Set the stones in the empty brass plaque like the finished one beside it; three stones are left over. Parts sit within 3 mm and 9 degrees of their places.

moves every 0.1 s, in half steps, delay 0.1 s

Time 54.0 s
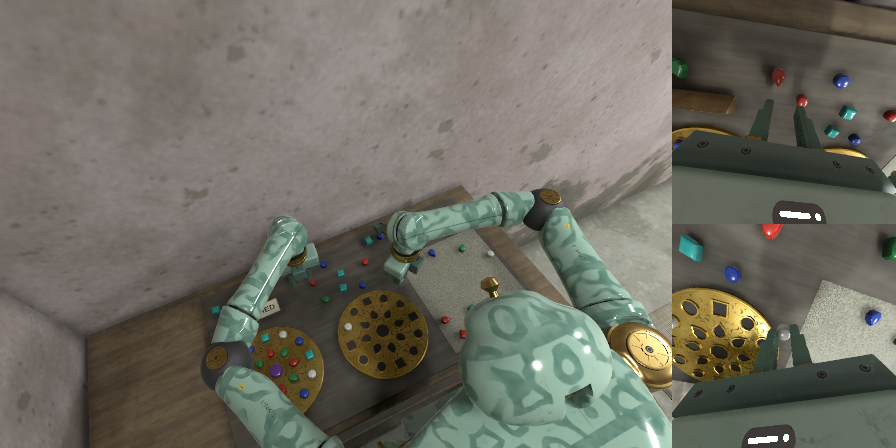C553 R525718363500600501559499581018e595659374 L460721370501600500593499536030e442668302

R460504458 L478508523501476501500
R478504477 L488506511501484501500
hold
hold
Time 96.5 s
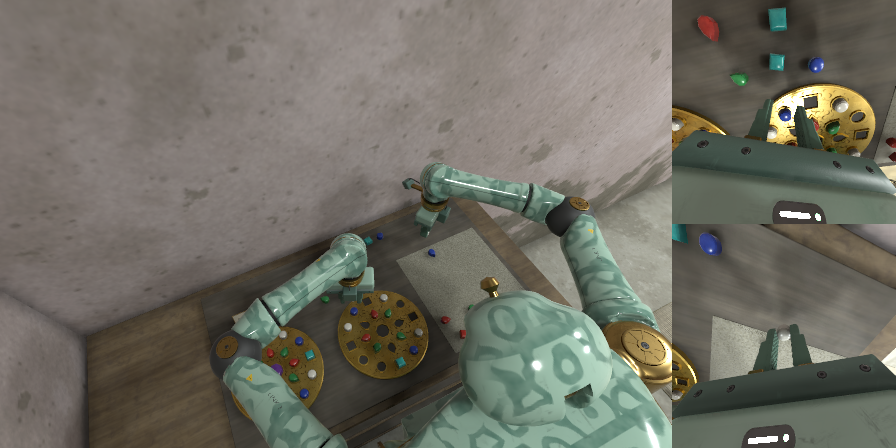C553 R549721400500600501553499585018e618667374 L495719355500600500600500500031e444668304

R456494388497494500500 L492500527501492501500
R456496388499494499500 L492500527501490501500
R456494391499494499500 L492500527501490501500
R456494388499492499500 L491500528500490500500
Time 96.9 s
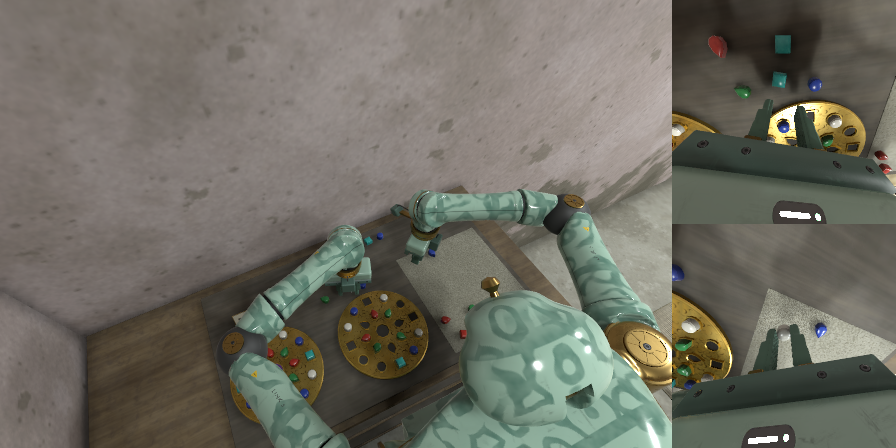C553 R540720377500600501550499587018e612664375 L493719361500600500600500506031e446668306

R456494388499492501500 L491500528500490500500
R456498391499494501500 L492502527500490500500
R457496392499494501500 L492502527501492501500
R456496391499492499500 L492502527503492500500
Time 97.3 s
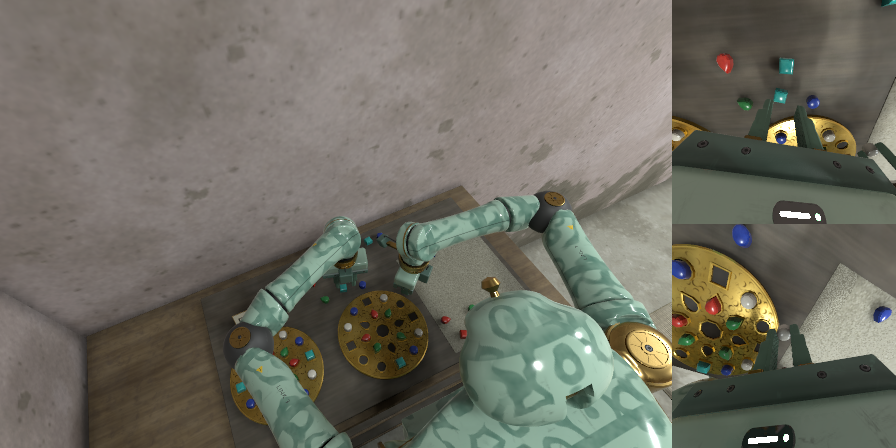C553 R530719355500600501545500589018e600661374 L491720367500600500599500513031e449668309

R456498391499492499500e420494485 L492502527503490500500
R456498388500494500500 L492504527500490500500
R458500391499494501500 L492504527500490500500
R458500394499494501500 L492502527500490500500
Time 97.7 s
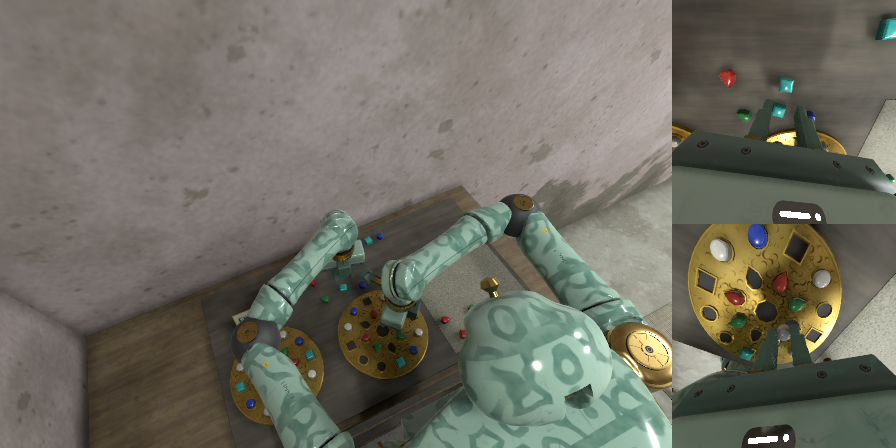C553 R521719333500600501541499591018e582659370 L490721373500600500598500520031e453668311

R458500400499494501500 L493504525501490501500
R467502418499494501500e433504464 L494506520501490501500
R477506440499494501500 L498506513503492500500
R487504468499496501500 L500504506
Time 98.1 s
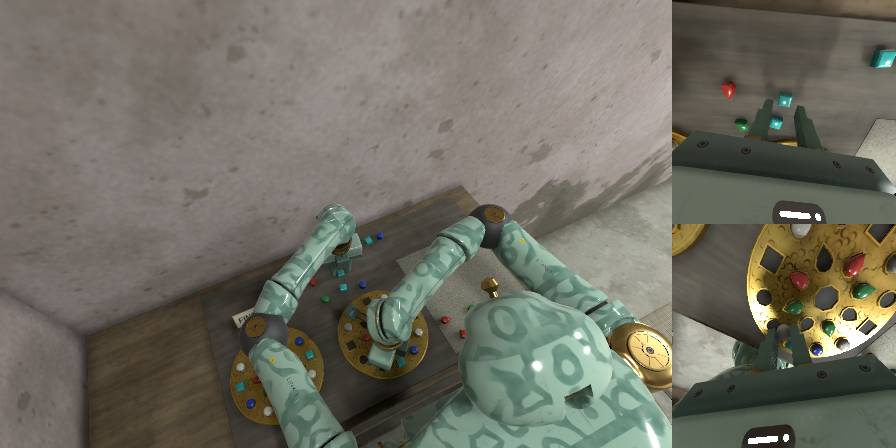C553 R513720315500600500537500593018e567659363 L488722377500600500596500527031e455669313

L500500503500498500500
L500498500
R503500500
R501502499
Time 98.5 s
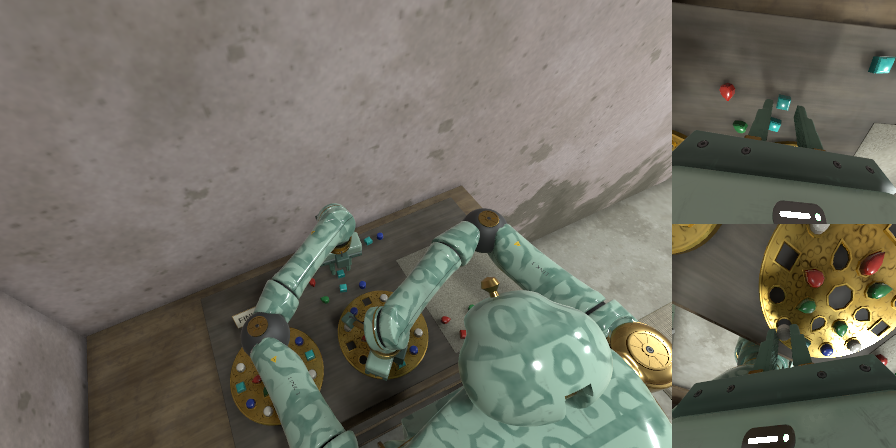C553 R513720314500600500536500593018e566659362 L488722377500600500596500527031e456669313

R503512500
R503522500 L501500499
R501524501 L501510499
R500520500 L500520497
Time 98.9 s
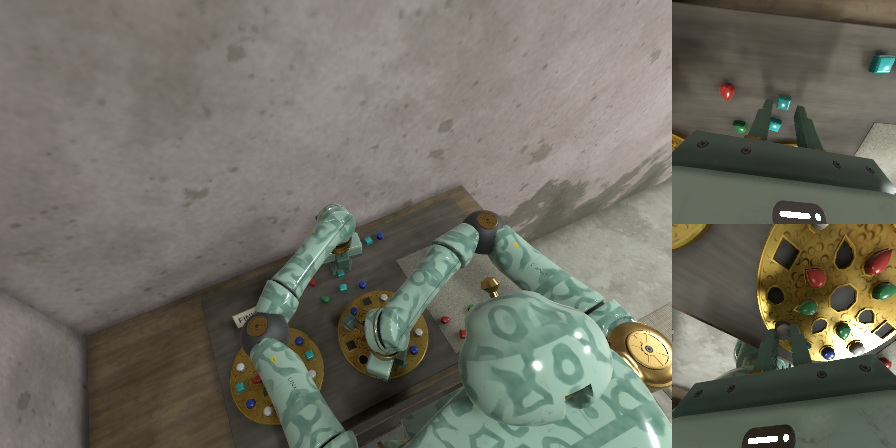C553 R513723314500600500536500593018e567661362 L488723377500600500596500527031e456669313

R500514500 L500524497
R501510499 L500520500
L500512500
hold
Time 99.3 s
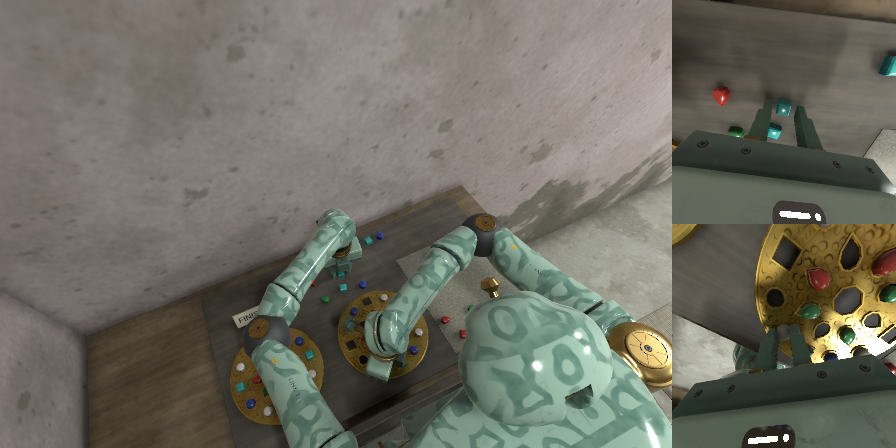C553 R513725314499600500536500593018e567663362 L488727377500600500596500527031e456672313

hold
R503504500501500499510 L501498499500500500469
R503504500501500499509
R500500500
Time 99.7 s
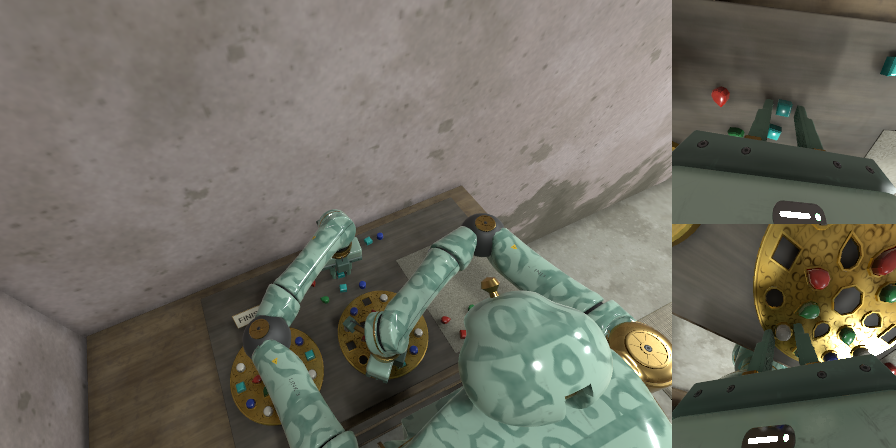C553 R513726314500600500536500593027e566663362 L488728377500600500596500527031e456672313

hold
hold
hold
R501496499 L500496500
R501482499 L500482500
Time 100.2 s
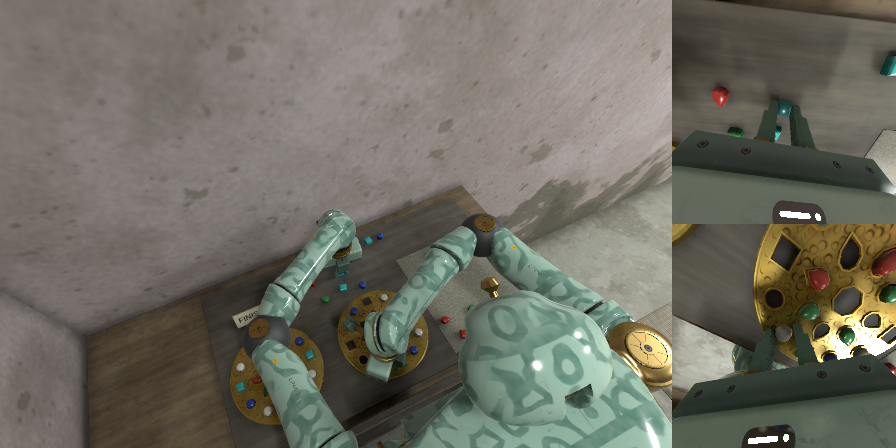C553 R513726314500600500536500593027e566663362 L488727377500600500596500527018e456672313

R504468502500498500503 L502466496
R522470512500492500500 L505464473500498500500
R543478528500486500500e546496528 L507474446500494500500
R564488542500482500500 L510480425500494500500
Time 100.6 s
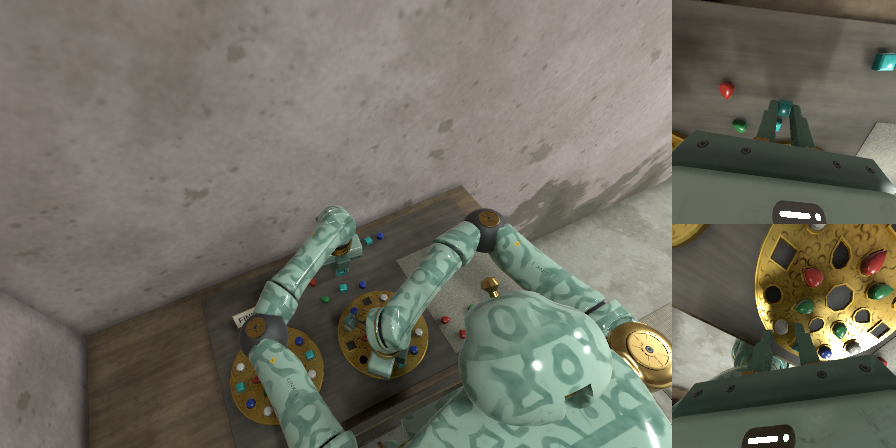C553 R516721316500600500533500595030e571659365 L489722374500600501596500528018e452668310

R576496549500480500500 L512484410499494499500
R582500552500480500500 L513486403499494499500
R583502554501480499500e599514533 L515490399497492500500e456490456
R582502555501480499500e602518525 L515492399497492500500
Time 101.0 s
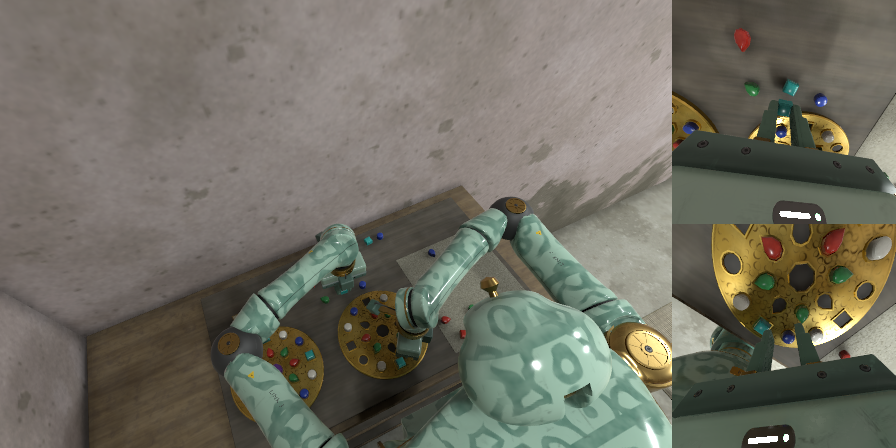C553 R532720326499600500519500598030e590661373 L491719356500600502595500533018e441665301

R580506554501480499500 L515494401497494500500
R579508552501482499500 L515496404499494499500
R576510549501482499500 L512500407497492500500
R561512539501480499500 L511504424497492500500
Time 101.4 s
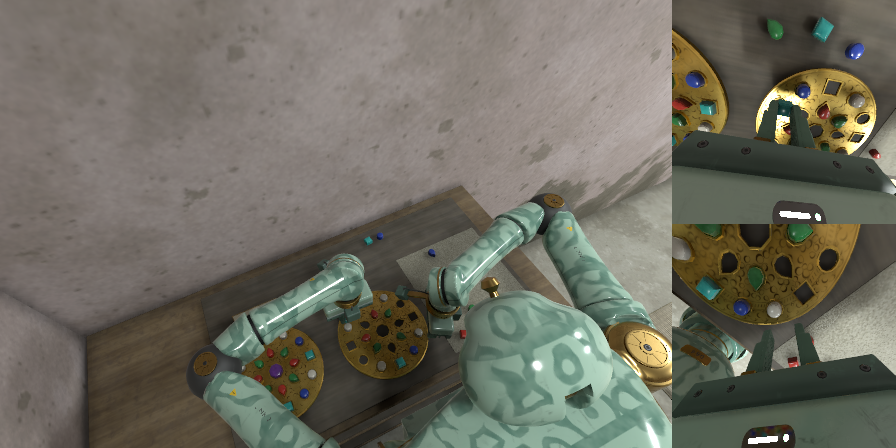C553 R546721336499600500507500600030e607664375 L493718338499600502593500537018e436663295

R543514528501482499500 L509508445497494500500
R523510516500488497500 L504506469
L500502489499498499500
R500500500500500500500
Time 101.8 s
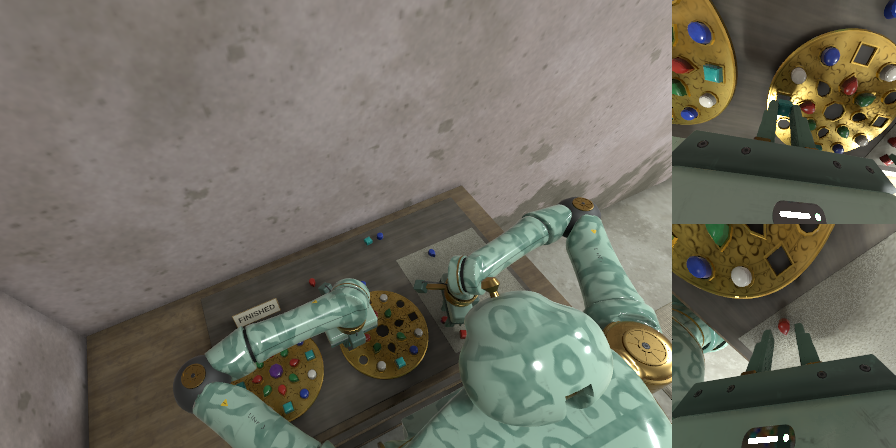C553 R556723342500600500494500600030e621667374 L495719326499600500591500541018e432662290

hold
R501498499
L501500499
L501510499500502500500
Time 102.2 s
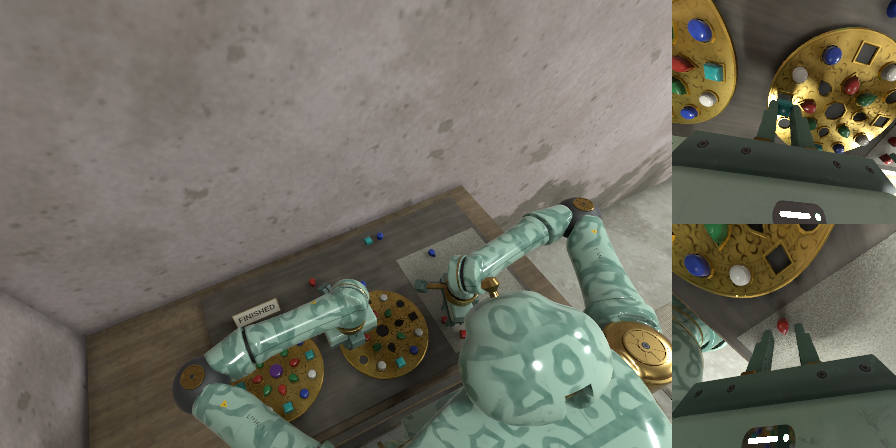C553 R556723342500600500495500600030e621667374 L495719326500600500591500541018e433662290

R500502500 L501520499
R501510499 L501524499
R500516497 L500520497
R500520497 L499514499
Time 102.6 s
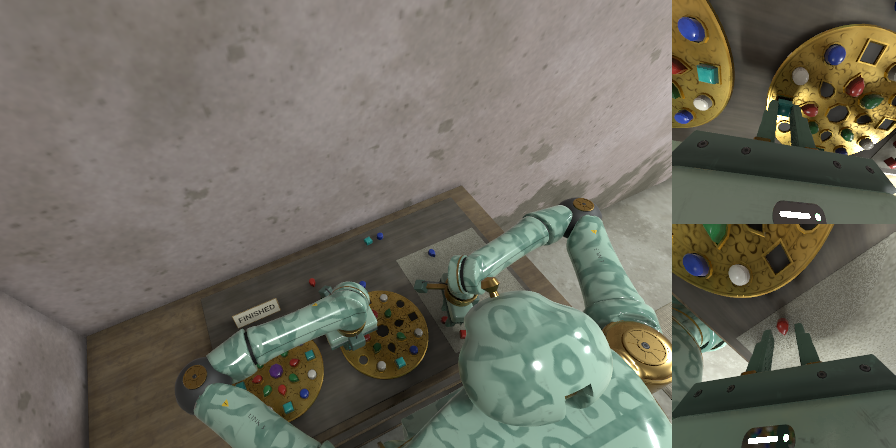C553 R556725342500600500495500600030e621669374 L495723326500600500592500540018e433665290

R500518497e500522497 L500508500
R501512499 L501504499
L501502499
R500500500
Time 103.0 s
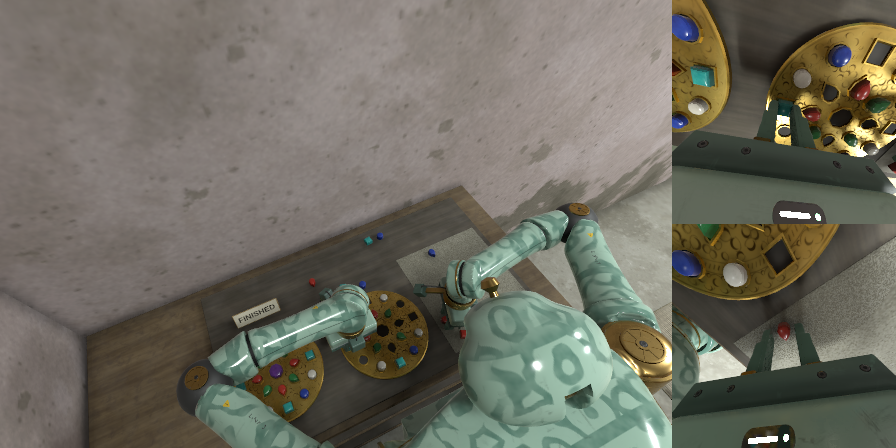C553 R556728342500600500495500600030e621672373 L495724326500600500592500540018e433666290

R500500500500502500470 L501502499500500500510
L501502499500500500509
R501498499500500500500
hold
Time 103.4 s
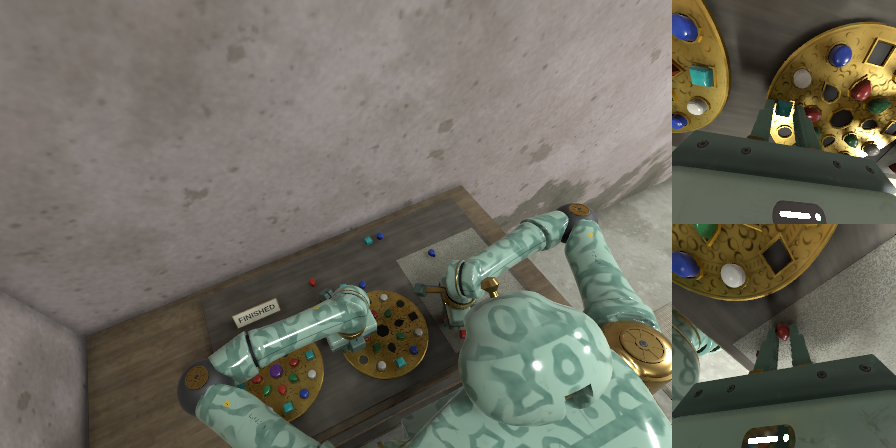C553 R556728342500600500495500600017e621672373 L495725326500600500592500540027e433666290

R499496499 L500494500
R499482499 L500480500
R497466500500498500500 L499468501500504500510e500486500
R485466498500492500500 L489470518500516500500
